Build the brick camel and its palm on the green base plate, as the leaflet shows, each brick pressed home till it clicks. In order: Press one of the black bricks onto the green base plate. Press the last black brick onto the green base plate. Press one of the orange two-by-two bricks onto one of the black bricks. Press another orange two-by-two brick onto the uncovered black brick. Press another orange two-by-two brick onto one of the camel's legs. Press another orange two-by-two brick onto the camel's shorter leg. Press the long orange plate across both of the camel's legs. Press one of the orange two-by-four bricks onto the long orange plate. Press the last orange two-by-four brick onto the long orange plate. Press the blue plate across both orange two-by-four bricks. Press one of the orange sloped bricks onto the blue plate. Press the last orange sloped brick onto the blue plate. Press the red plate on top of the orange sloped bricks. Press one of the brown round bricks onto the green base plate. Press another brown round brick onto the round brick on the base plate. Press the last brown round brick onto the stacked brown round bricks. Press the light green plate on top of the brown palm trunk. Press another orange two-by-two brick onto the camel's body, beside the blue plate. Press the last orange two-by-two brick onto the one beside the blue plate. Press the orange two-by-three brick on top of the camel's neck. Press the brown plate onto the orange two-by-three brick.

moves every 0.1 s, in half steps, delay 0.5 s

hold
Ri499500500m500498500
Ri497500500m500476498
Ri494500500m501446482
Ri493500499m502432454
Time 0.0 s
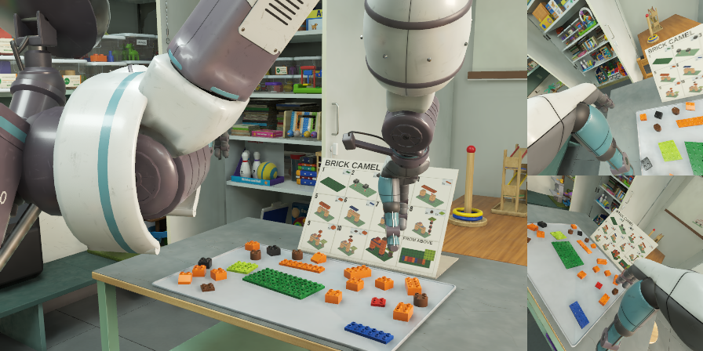C510 R560569504500600500523500597119t521486652i530630654m506630655e535428408 L467546618500600500476500403119t522514652i530370654m506370654e354534574

Rm502449448
Rm502477461
hold
Rm501498492
Rm500500494
R500496500 L500494500e504506499
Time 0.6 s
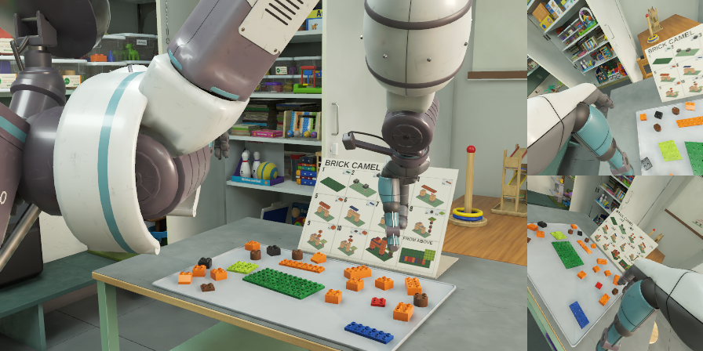C510 R560569504500600500523500597090t521486652i523627654m507566625e535428408 L467546618500600500476500403119t522514652i530370654m506370654e354534574

R500486500e498486498 L500484500e515514496
R500470500e499474496 L500468498e521512493
R500456500e499460496 L500456498502500500500e524500489
R500446500502500500500e494450499 L500444498e524488487
R500440500e485444504 L500440500e524482489
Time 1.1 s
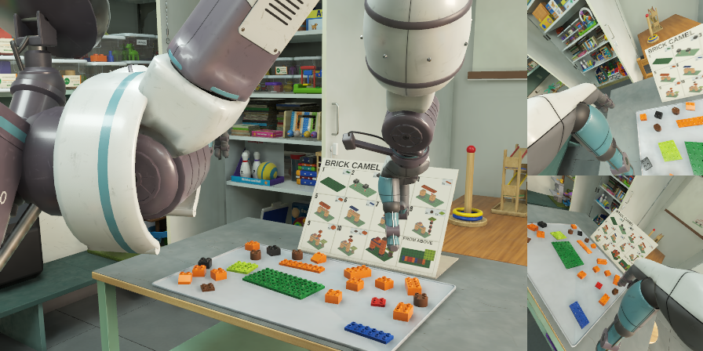C510 R560569504500600500523500597083t521486652i522625654m508555594e535428408 L467546618500600500476500403119t522514652i530370654m506370654e354535574

R500446500e490448502 L500444500e520476489
R500448500e494450501 L500446500e518472489
R500452500e500454498 L500452500e512470488
R500452500e503454496 L500452498502500500500e510468487
R500456500e507458495 L500454500e510466485
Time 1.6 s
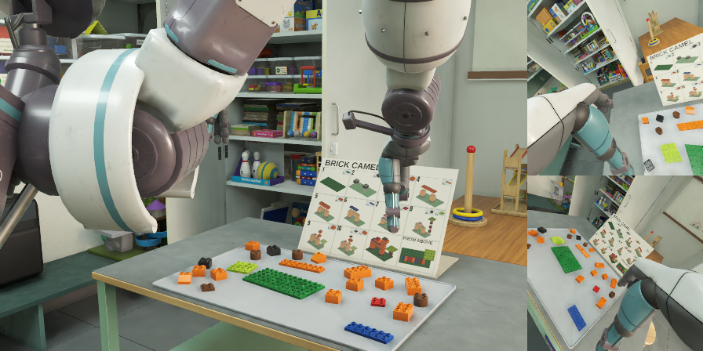C510 R560557504500600502523499597083t521486652i522625654m508555593e533417408 L467534617500600501476501403119t522514652i530370654m506370654e360534572

R500456500e509460493 L500456500e510466485
R500456500e507458493 L500456500e511466483
R500456500e507458493 L500456500e513466482
R500458500e509458497 L500458498e513468480
R500462500e510458500 L500464500e514472476
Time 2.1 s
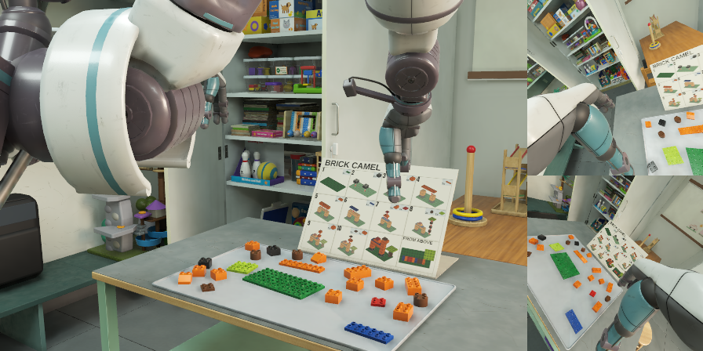C510 R560544504500600502523499597083t521486652i522625654m508555593e533405407 L467520617501600502476502403119t522514652i530370654m506370654e363526568

R500468500e514460504 L500472500e514476472
R500482500e519468509 L502490502498500502500e513486470
R500498500498500500500e525494498 L502506502e516506476
Re517506494 L502514502e512516488
hold
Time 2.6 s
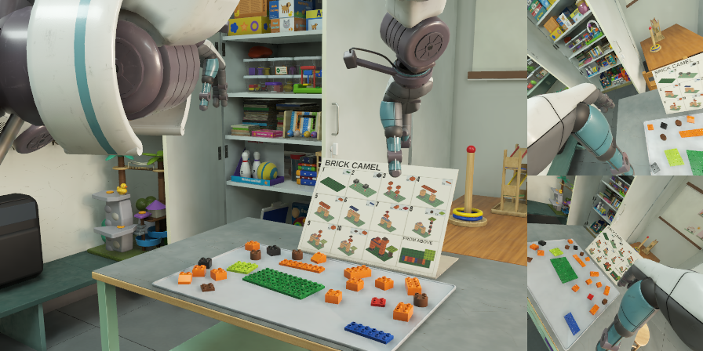C510 R560533504500600501523499597083t521486652i522625654m508555593e535395406 L467509617501600502476502403119t522514652i530370654m506370654e367517564

hold
R498498500 L498490500
hold
hold
R502500500
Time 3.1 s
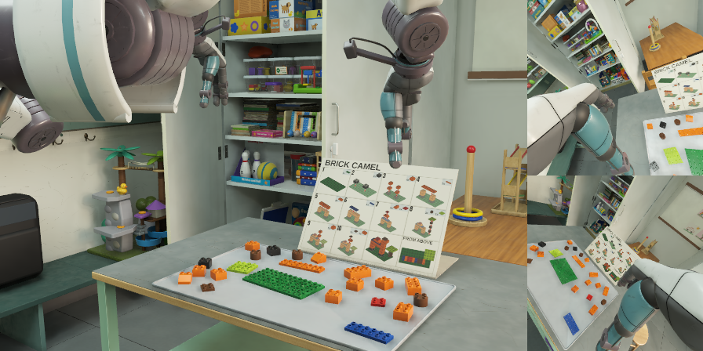C510 R560531504500600501523499597083t521486652i522625654m508555593e538391407 L467510617500600500476500403119t522514652i530370654m506370654e369518559

R506500503
R510500503502500498500
R512500504
R514502504504502499500
R517504507
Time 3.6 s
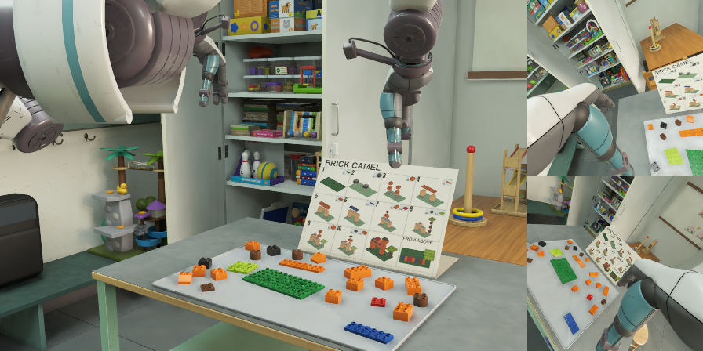C510 R560531504500600501523499597083t521486652i522625654m508555593e539392406 L467509618500600501476501403119t522514652i530370654m506370654e369518559

R521506509505500497500
R523506510505500497500
R525506510507502497500e531538468
R527508510507502497500e535542469
R528510512507502497500e537548469
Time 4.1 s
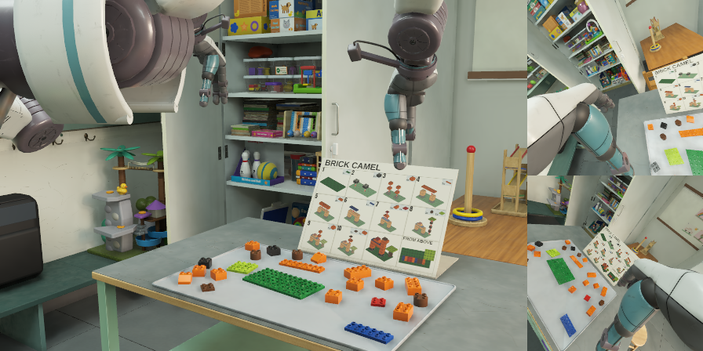C510 R563532505501600503524497597083t521486652i522625654m508555593e541394404 L467509618500600501476501403119t522514652i530370654m506370654e369517559

R528512514505502497500e537552469
R530516515505502497500e539558471
R530518519507502495500e541562470
R530520519507502495500e543566472
R530524519505504497500e542574474
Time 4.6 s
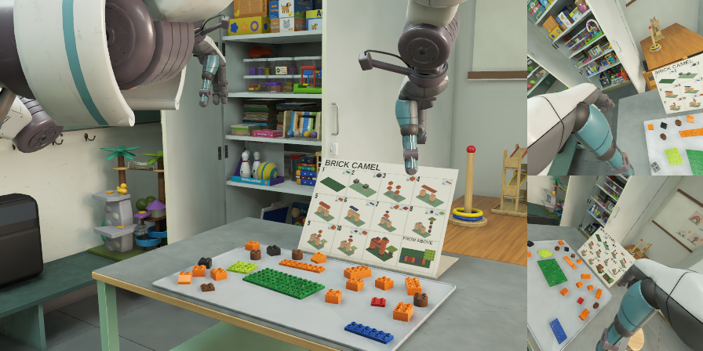C510 R569534508503600507525493597083t521486652i522625654m508555593e548402399 L467509618500600501476501403119t522514652i530370654m506370654e369517559

R529526521505504497500e542578476
R527528522e542582478
R526530526505502497500e541586482
R522534528e541592486
R518538531e538594492 L500502500498500500500
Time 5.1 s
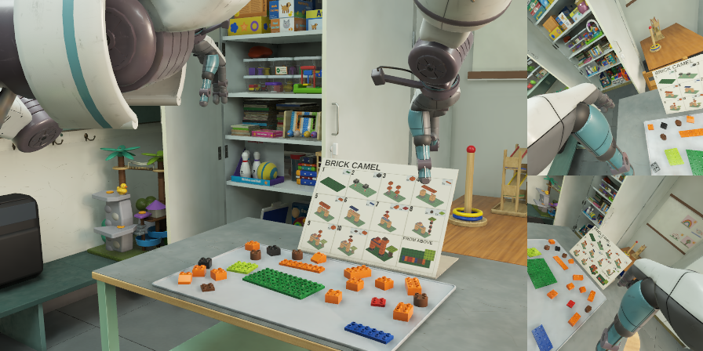C510 R577539513506599512526487596083t521486652i522625654m508555593e560420392 L467509618500600501476501403119t522514652i530370654m506370654e369517559

R515536535502500498500e535596497
R510540538e532596501
R506542541e531600511
R500544542500498500500e526600512
R495544546e523600520
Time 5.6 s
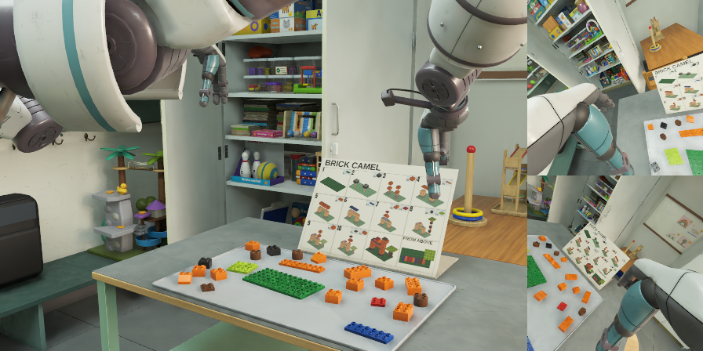C510 R583547519508599514527485595083t521486652i522625654m508555593e568436389 L467509618500600501476500403119t522514652i530370654m506370654e369517559

R489546549498496502500e520600525
R484542554498496502500e517596533
R477542555498494502500
R471542556498492502500
R467540560496492501500
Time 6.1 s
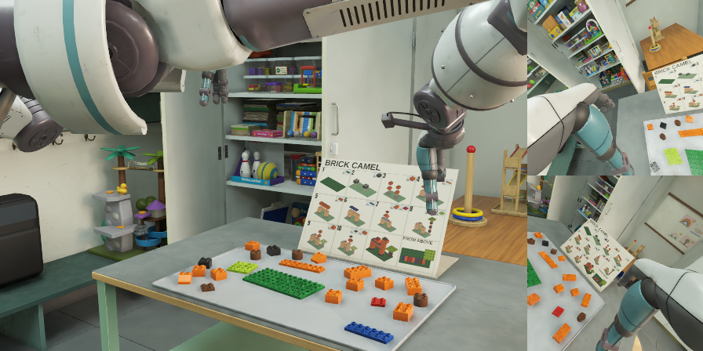C510 R584559531508599514526484595083t521486652i522625654m508555593e578466392 L467509617500600500476500403119t522514652i530370654m506370654e370518559

R460538561496492501500e502588555
R456534562496490501500e499578559
R452528563496488501500
R446528565496488501500
R442524564496488501500
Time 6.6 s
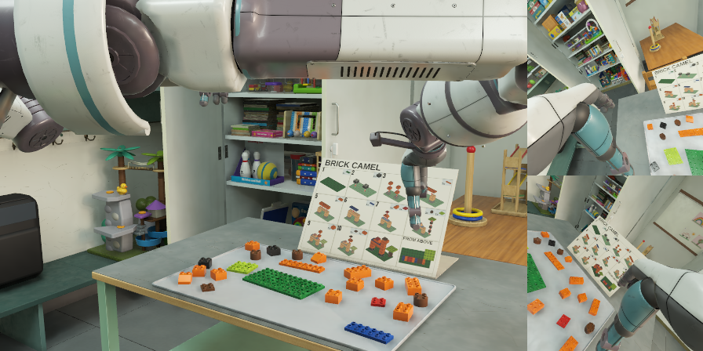C510 R579568544505599512521487597083t521486652i522625654m508555593e580486399 L467509618500600500476500403119t522514652i530370654m506370654e370517559

R440520562496486501500
R438518561496484501500
R436514559498484502500
R434510559498486502500
R435506555496486501500
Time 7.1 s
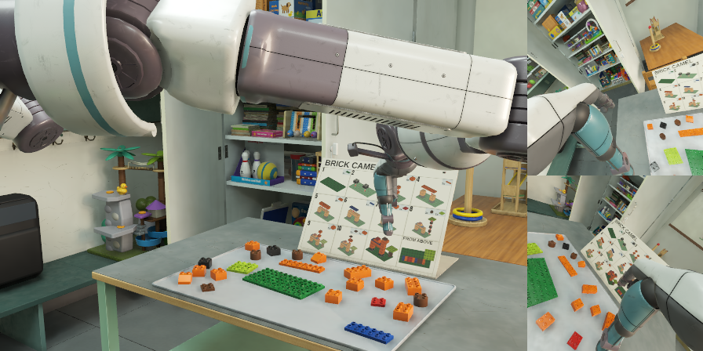C510 R565576561503600508510492599083t521486652i522625654m508555593e579511418 L467509618500600500476500403119t522514652i530370654m506370654e370517559

R433502553496486501500
R436502549498484502500
R438500545498484500500
R441498542498486500500
R444496538498488500500
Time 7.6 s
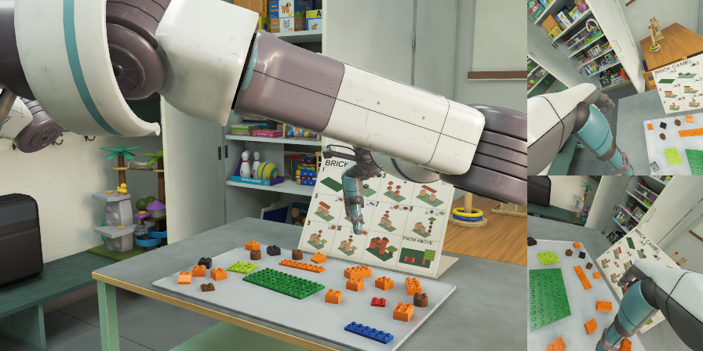C510 R548580576500600504497496600083t521486652i522625654m508555593e574524435 L467509618500600500476500403119t522514652i530370654m506370654e370517559

R446494534498488500500
R453494531498488500500e475520543
R455494528498490500500
R460496522498490500500
R465496519500492500500
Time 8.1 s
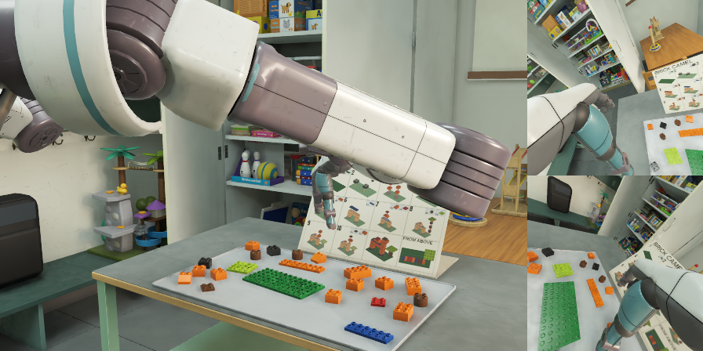C510 R534579586500600502485498599083t521486652i522625654m508555593e569530448 L467509618500600500476500403119t522514652i530370654m506370654e370517559

R473496516500494500500
R478494513500494500500
R484496510
R489498504
hold
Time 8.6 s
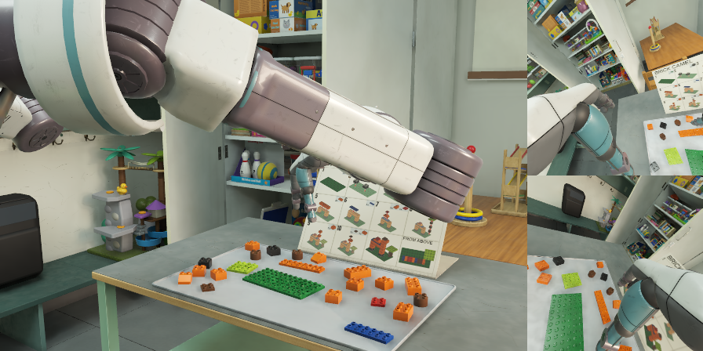C510 R522578593500600500476500597083t521486652i522625654m508555593e563534459 L467509618500600500476500403119t522514652i530370654m506370654e370517559

hold
R500500500
hold
Ri499500500
R499500504500498500500t500503501i499496500 L477500494500496500500e467490505
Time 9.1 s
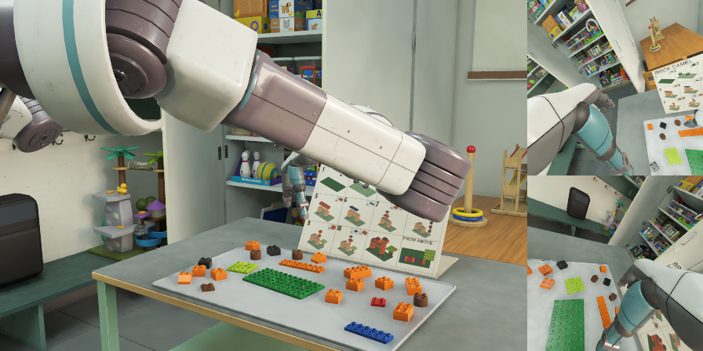C510 R518577596500600500472500596083t521486652i522625654m508555593e561535463 L467509618500600500476500403119t522514652i530370654m506370654e370517559

R499502506t500507501i499493500 L441500487500492500500e432488508
R496504512t500510501i500490500 L412498483500488500500e417500503
R491508517t500511501i500490500 L404500481500486500500e424514496
R492512523500498500500t500510500i500490500 L406498480500486500500e424512495
R494518525t500510500i500489499 L408498482498486500500e404482495
R496522528500498500500t500511500i501489494 L408500480498486500500e383452498
R494520529502498500500t500510499i502489488 L406498482498486500500e375430495
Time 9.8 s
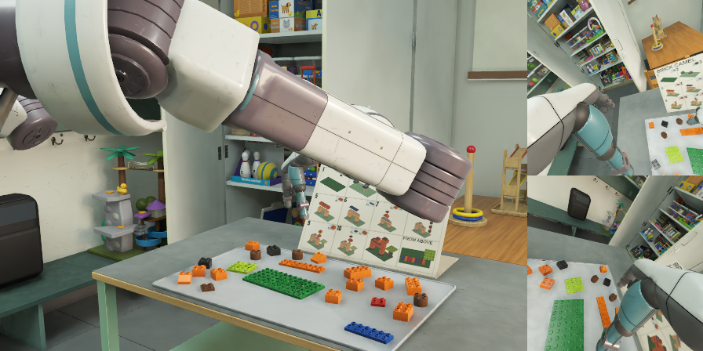C510 R518577597500600500472500596075t522491653i521619655m508555593e561535464 L460509616500600500480500402119t522514652i530370654m506370654e359516560

R492524527t500510494i502490484 L404502479498486502500e377426487
R492520527502498500500t501511487i502491486 L404498479498486500500e384428480
R494520527500498500500t502511483i502491492 L406496480498488500500e399454474
R494524525500498500500t502507486i502490497 L406502480498488500500e411478470
R492522529500498500500t501507491i501494499 L408500482498486500500e412470466
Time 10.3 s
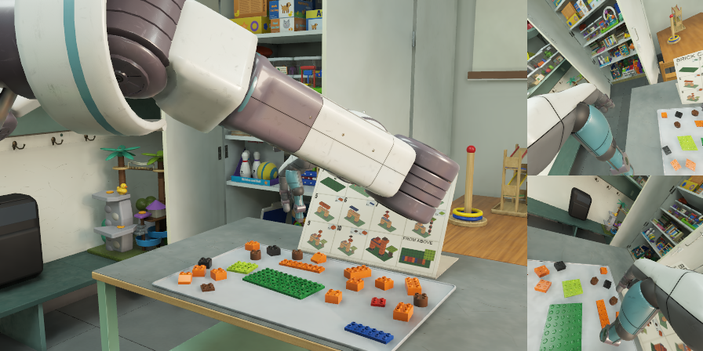C510 R516581603500600500470500595050t522507653i522601651m508555593e557537470 L437509611501600501492501400119t522514652i530370654m506370654e333510558

R494520529502498500500t500508496i500495500 L408498482498486500500e415468463
R492522527502498500500t500510498i500497500 L408498480498486500500e423482460
R494522525502498500500 L408500480498486500500e430496457
R494520527t500503500 L431498486
R494522529500498500500t500501500 L467500493500496502500
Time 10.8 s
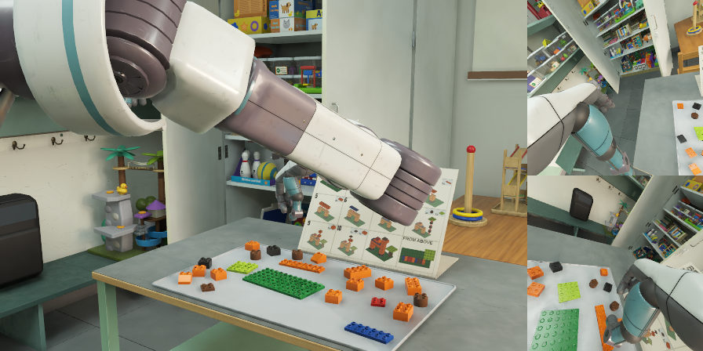C510 R514586609499600501469499595028t524522637i525587635m508555593e553539475 L415509606500600501502501400119t522514652i530370654m506370654e312501553

R494526527500496500500t500501500 L494504499
R495524530t500498500
R496520528t501501499i501497499m500500499
R492522527502498498500t500501500i500499500m500499500
R492520525i500499500
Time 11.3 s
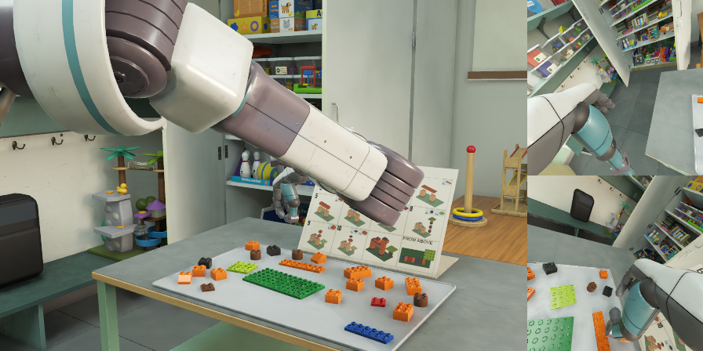C510 R512592617499600502467498594015t524533633i526582635m508555593e546541482 L392508601501600501514501401119t522514652i530370654m506370654e292496542

R492520527502498500500t500504499i500497499m500500497
R494522527t500500501i500501500m500501500
R494524529500498500500t500500501m500500501
R494522527500498500500t500499501m500500502
R492520527502496500500
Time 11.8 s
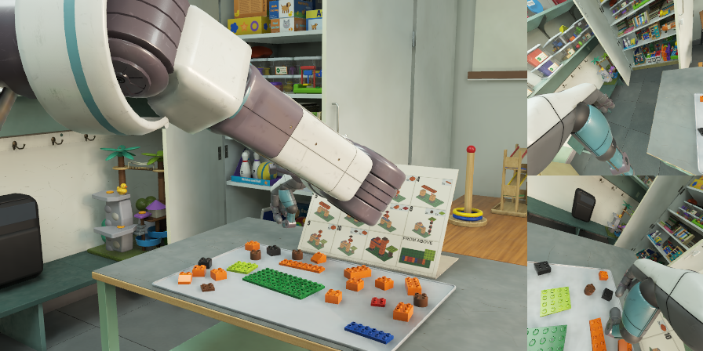C510 R511597624499600502465498594013t524534633i526580635m508555592e541542487 L392509601500600501514501401119t522514652i530370654m506370654e292496543

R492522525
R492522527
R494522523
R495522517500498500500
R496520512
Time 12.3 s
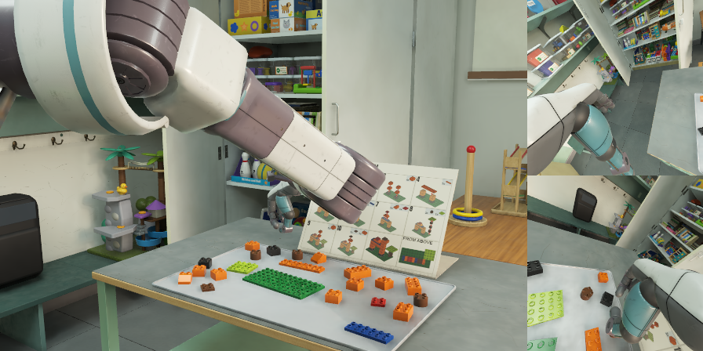C510 R509603631498600502463498593012t524535634i526581635m508554593e534543494 L392509601500600501514501401119t522514652i530370654m506370654e292496543

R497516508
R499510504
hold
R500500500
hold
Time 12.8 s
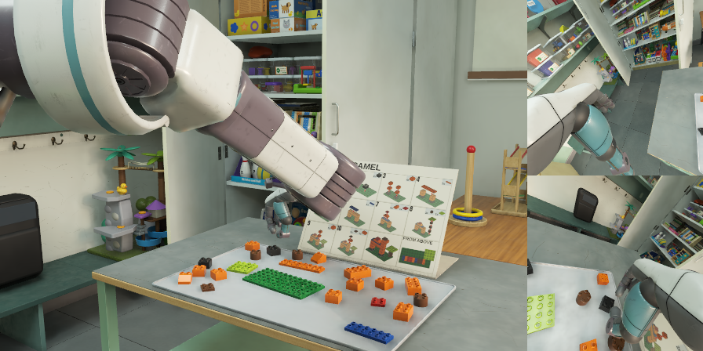C510 R508608637498600502461497592012t524535633i526581635m508554593e527543500 L392509601500600501514501401119t522514652i530370654m506370654e292496543

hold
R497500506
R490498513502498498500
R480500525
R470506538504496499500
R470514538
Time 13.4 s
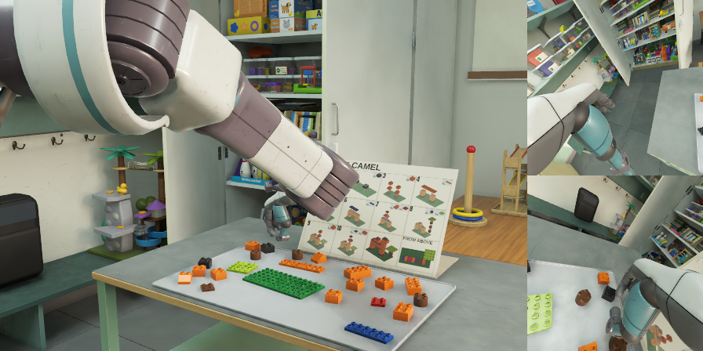C510 R507610638498600503461497592012t524535633i526581635m508554593e525543502 L392509601500600501514501401119t522514652i530370654m506370654e292496543

R478520527504498499500
R490518513
hold
hold
hold
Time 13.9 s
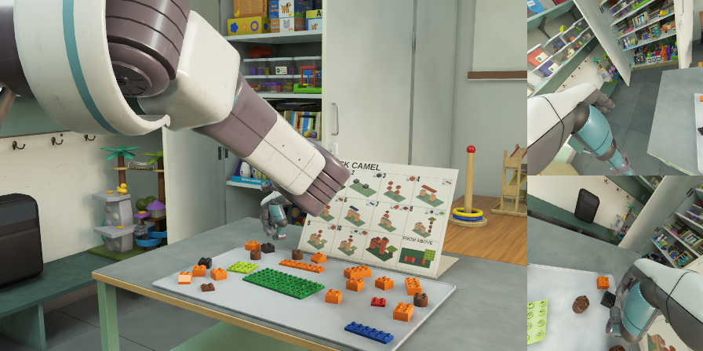C510 R503611644499600505459495591012t524535633i526581635m508554593e517542508 L392509601500600501514501401119t522514652i530370654m506370654e292496543

R500502500
R502510500
R504516501498500498500
R504522501
R502520502
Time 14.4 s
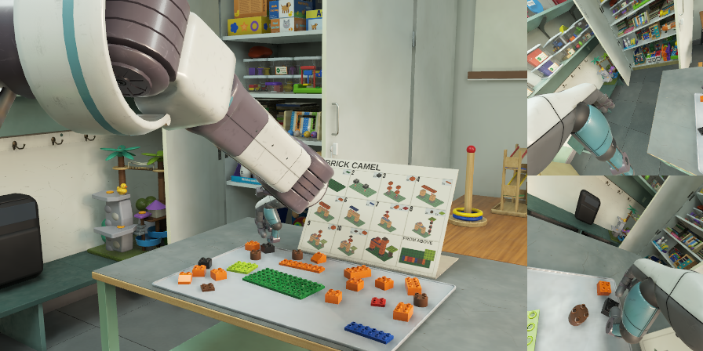C510 R501613647499600506459494591012t524535633i526581635m508554593e514542510 L392509601500600501514501401119t522514652i530370654m506370654e292496543

R500516500
hold
hold
R500502500i500500501
R500504500
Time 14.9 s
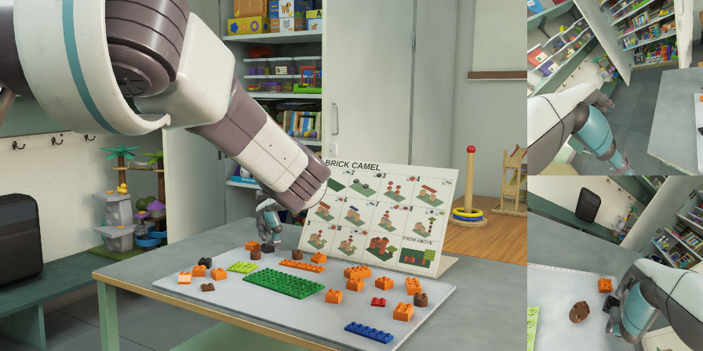C510 R502616647500600505459495591012t524535633i526581635m508554593e513542511 L392509601500600501514501401119t522514652i530370654m506370654e292496543

hold
Ri499501501
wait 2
R500506500i499501502
R500508500
hold
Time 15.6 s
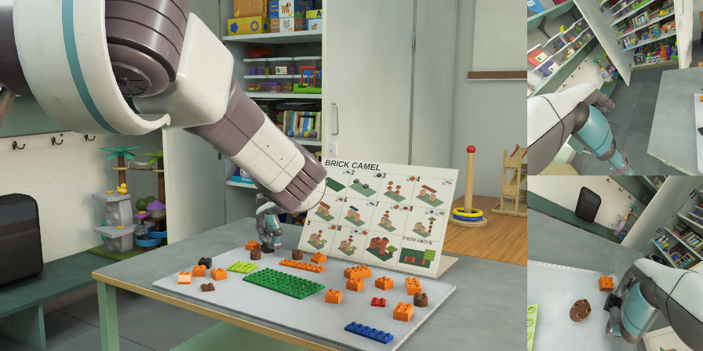C510 R501618647500600506459495591012t524535633i526581635m508554593e511542511 L392509601500600501514501401119t522514652i530370654m506370654e292496543

Ri499502502
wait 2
R500504500t500504500i500497501
R500500500t500505500i500496501
Ri501495500
Rt500499499i500499499
Rt500502498i500497498m500500499
Rt501505497i501495497m500499496
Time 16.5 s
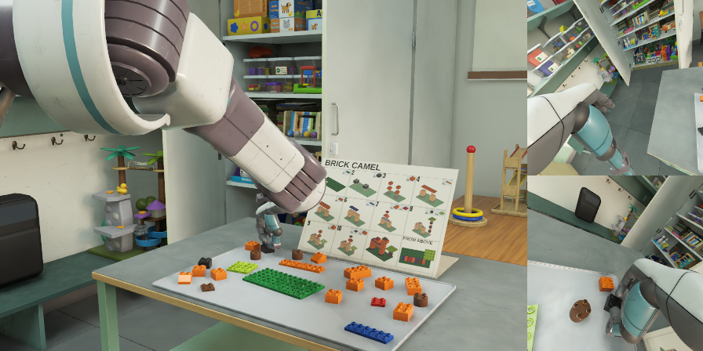C510 R501618647500600506459494591012t524535633i526580635m508554593e511542511 L392509601500600501514501401119t522514652i530370654m506370654e292496543

Rt501505498i501496499
Rt501503499i501498500m500500496
Ri500498500m500500496
Ri500498499m500500496
Rt500503499i500497499m500500496
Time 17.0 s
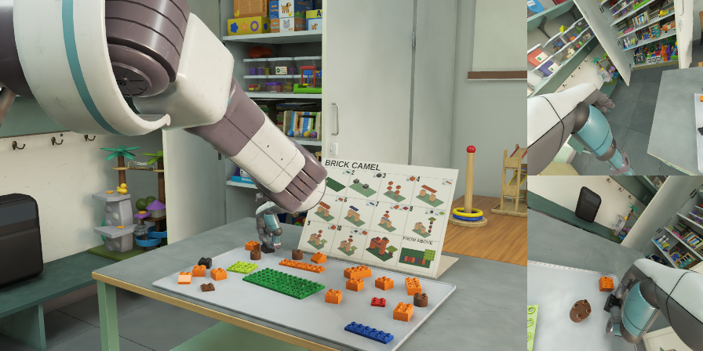C510 R501618647500600505459495591009t524536633i526578635m508554592e511542511 L392509601500600501514501401119t522514652i530370654m506370654e292496543

Ri500497499m500500496
R500500498t500503499m500500496
R500494498m500501497
R501488496502502500500
R500478490502508500500
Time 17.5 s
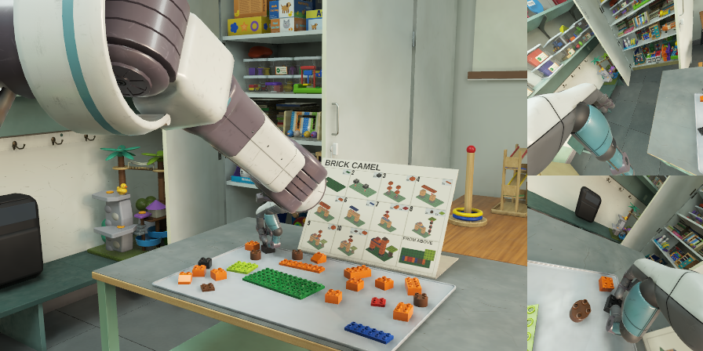C510 R501618647500600505459495591006t524538632i527576635m508554586e511542511 L392509601500600501514501401119t522514652i530370654m506370654e292496543

R498474475502516500500
R498468461502524500500e572520438
R494470446502530500500t500504499i501496499
R493476440504534501500i501495498m500501499
R491486438504536501500t500505499m500501498
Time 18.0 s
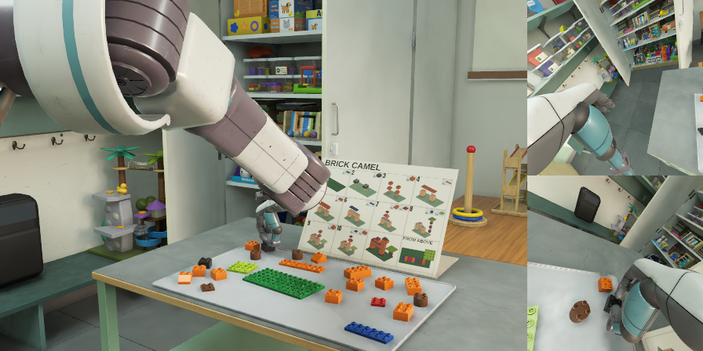C510 R501616647500600506460494591007t524538633i526576635m508555581e513542510 L392509601500600501514501401119t522514652i530370654m506370654e292496543

R491496440502536498500t501506498i501494497
R491502440500536498500t501507497
R491502442502536498500i501493497
R493504440502536498500
R493504440502536498500
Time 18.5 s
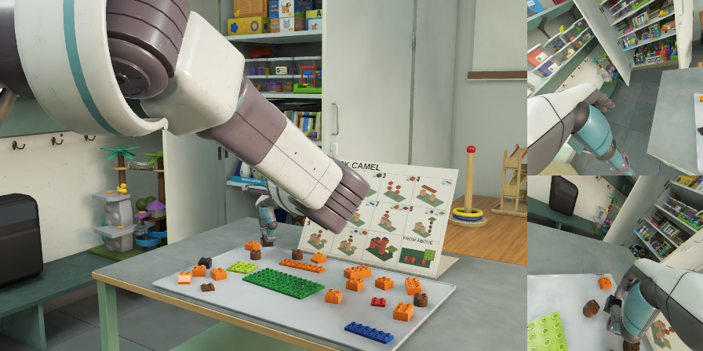C510 R500609635502600509483492598007t524538633i527576635m508555580e529548495 L392509601500600501514501401119t522514652i530370654m506370654e292497543

R493504440500536498500e498530463
R491506440500536498500e495528469
R491506442500536498500
R491508440498536498500
R491506440499536496500
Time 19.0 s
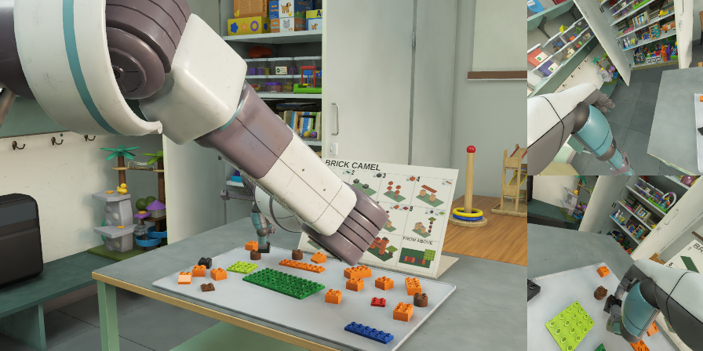C510 R498609619506599510514489598007t524539633i526576635m508556579e534558481 L392509601500600500514500401119t522514652i530370654m506370654e292497543

R491506440499536496500
R491506442499536496500e478526485
R491506450498532498500e481520491
R492508458496526497500
R495516469496520497500
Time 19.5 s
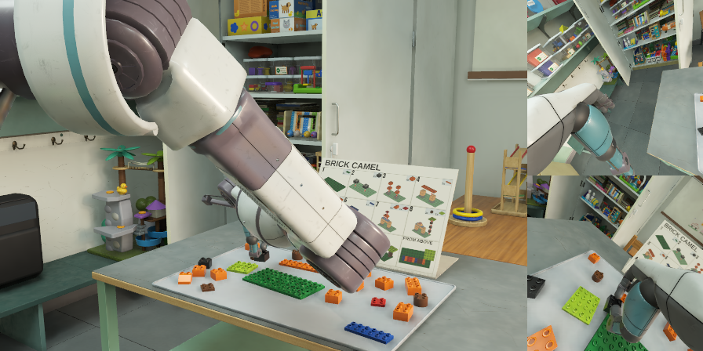C510 R496610604509599509544488589007t524539633i526576635m508556579e532566471 L392509601500600500514500401119t522514652i530370654m506370654e292497543

R497520479496514497500
R498516490t500506498
R498508498t500504498i501495498
Rt500503499i501496499m500500501
hold
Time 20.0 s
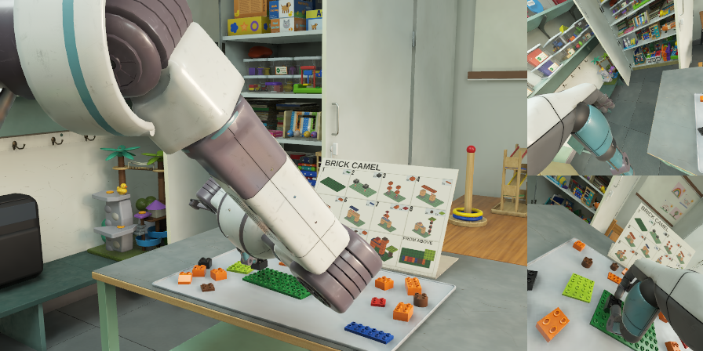C510 R494612590513599507566486574007t524539633i526576635m508556579e528572466 L392509601500600501514501401119t522514652i530370654m506370654e292497543

R500502500m500499502
R500508500
R500514502498498498500
R500512502
R500506502
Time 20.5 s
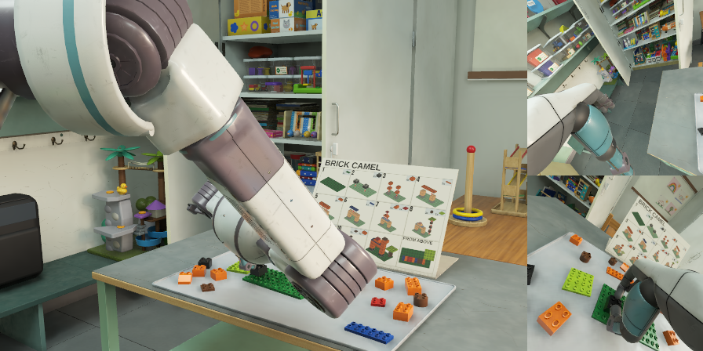C510 R494614589514599505569487571007t524538633i527576636m508556580e526574465 L392509601500600501514501401119t522514652i530370654m506370654e292497543

R502504500
R504504499t500504499i500496498
R506504499499500504500i501495497
R508506501500500510500t501505498m500501499
R510506502500500512500t501506498i501494497m500501498
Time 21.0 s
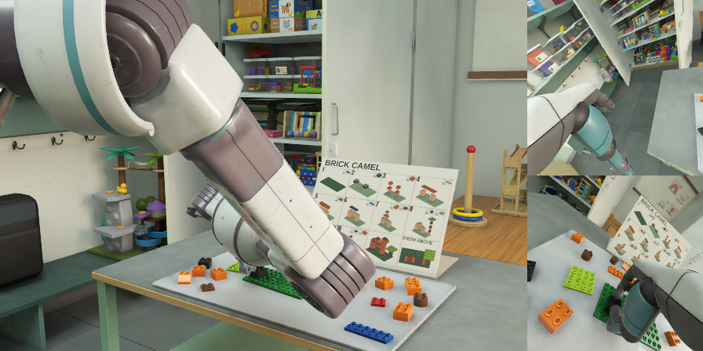C510 R494616589515599504568486572006t524538633i527576636m508555581e526574466 L392509601500600501514501401119t522514652i530370654m506370654e292497543

R508508499500500512500t501507497
R504510499498500510500
R502516498499500508500
R502522498i501493497
R502526498t501507498
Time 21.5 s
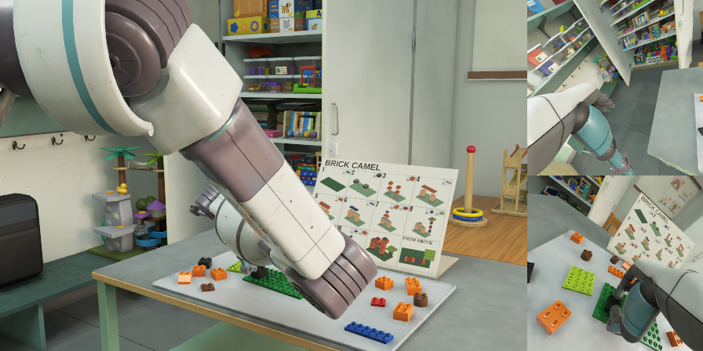C510 R495616589510599504569490572007t524538633i527576635m508556580e527574464 L392509601500600501514501401119t522514652i530370654m506370654e292497543

R502532498
R500538498e499502496
R502540498
hold
hold
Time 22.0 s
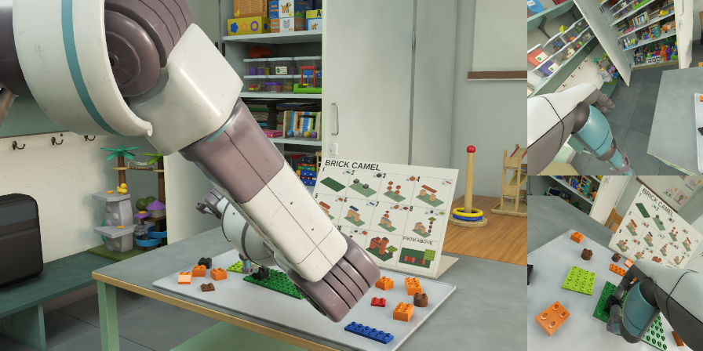C510 R495617589504600505569494572007t524538632i527576635m508556579e527574463 L392509601500600501514501401119t522514652i530370654m506370654e292496543

hold
R502518500t501506500i501494499
R500502500t500502500i500498500
R500496500t500499500i500500499
R500492500i500501499
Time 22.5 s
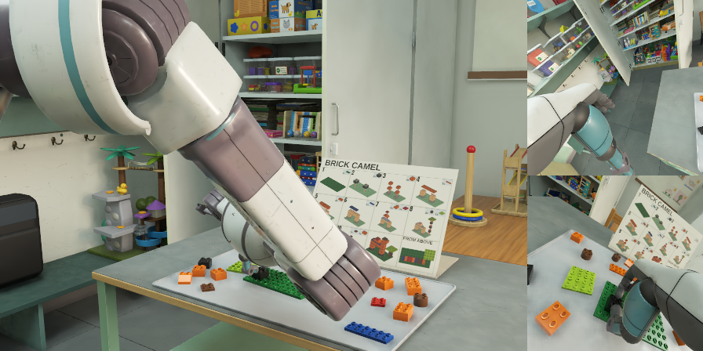C510 R495618589504600505569493572007t524538631i527577634m508556579e527574463 L391509600500600501514501401119t522514652i530370654m506370654e292497543

R498482502502502500500t500498500
R491476505502506500500i500502500
R480484513502514500500i500502501m500499504
R468496521500522500500t500499501i499503502m500500507
R457502528498530500500t500499501m500500507
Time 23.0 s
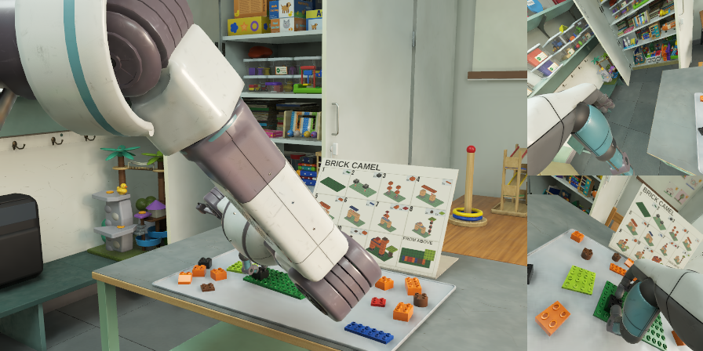C510 R495617589504600504569494572008t524538632i527577633m508556579e527574463 L392509602500600500514500401119t522514652i530370654m506370654e292497543

R450502533498534500500m500500508e426510564
R449502533500536500500i500501500m500499506e423506565
R450502533500536500500m500499506
R449504533498536500500
R449502533498536500500
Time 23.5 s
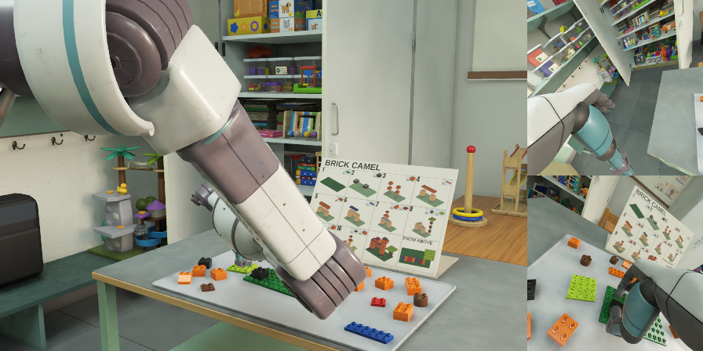C510 R490614593504600504579494561011t524536632i526580635m508555585e519576470 L392509601500600501514501401119t522514652i530370654m506370654e292496543

R449504533500536500500
R450504533500536500500
R449504533500536500500
R449502533500536500500
R449502531500534500500e422462559
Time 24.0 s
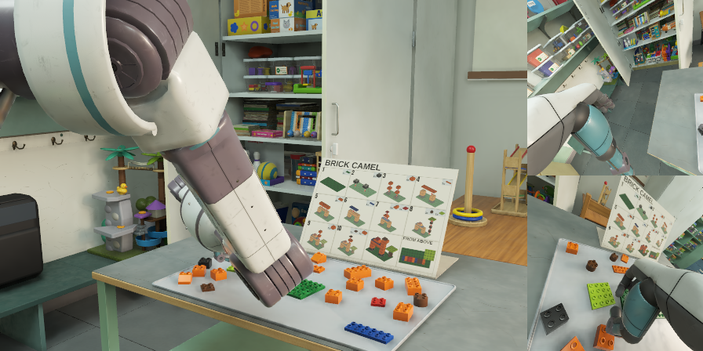C510 R478614601504600503593495536011t524536633i526581635m508554593e502576483 L392509601500600501514501401119t522514652i530370654m506370654e292496543

R451504531500532500500e434452561
R458508526500530500500e451450555
R466514521500524500500e465456545
R482520511500514500500e481472530
R493518507e494486513
